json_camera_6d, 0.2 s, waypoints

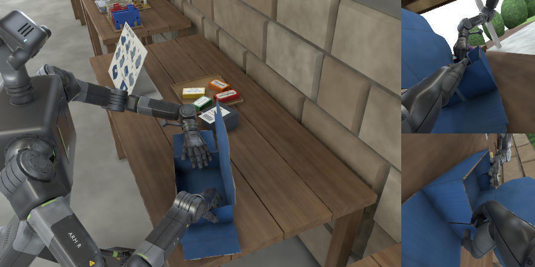R 51 260 1190, 58 60 56, -16 -59 79, 0, tips 19 35 107, 20 49 106, 6 49 65, -10 43 56, -22 42 51. L -34 128 1409, 4 100 9, -24 -8 97, 27, tips 55 -104 74, 26 -140 101, 4 -153 102, -18 -145 97, -39 -124 84. Base. Camera 973, -6 -79 -61
{"right": {"position": [0.051, 0.260, 1.190], "rotation": [-0.801, 0.548, 0.241, -0.163, -0.587, 0.793], "gripper": 0.000, "thumb": [0.019, 0.035, 0.107], "index": [0.020, 0.049, 0.106], "middle": [0.006, 0.049, 0.065], "ring": [-0.010, 0.043, 0.056], "little": [-0.022, 0.042, 0.051]}, "left": {"position": [-0.034, 0.128, 1.409], "rotation": [-0.971, 0.061, -0.231, -0.235, -0.078, 0.969], "gripper": 0.027, "thumb": [0.055, -0.104, 0.074], "index": [0.026, -0.140, 0.101], "middle": [0.004, -0.153, 0.102], "ring": [-0.018, -0.145, 0.097], "little": [-0.039, -0.124, 0.084]}, "base": [0.000, 0.000, 0.000]}

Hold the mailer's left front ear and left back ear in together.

{"right": {"position": [0.050, 0.265, 1.193], "rotation": [-0.805, 0.542, 0.239, -0.164, -0.592, 0.789], "gripper": 0.000, "thumb": [0.019, 0.034, 0.107], "index": [0.020, 0.050, 0.106], "middle": [0.006, 0.049, 0.066], "ring": [-0.010, 0.043, 0.056], "little": [-0.021, 0.042, 0.051]}, "left": {"position": [-0.034, 0.132, 1.412], "rotation": [-0.968, 0.044, -0.247, -0.250, -0.087, 0.964], "gripper": 0.028, "thumb": [0.056, -0.103, 0.075], "index": [0.026, -0.143, 0.097], "middle": [0.004, -0.154, 0.102], "ring": [-0.018, -0.145, 0.097], "little": [-0.042, -0.120, 0.087]}, "base": [0.000, 0.000, 0.000]}
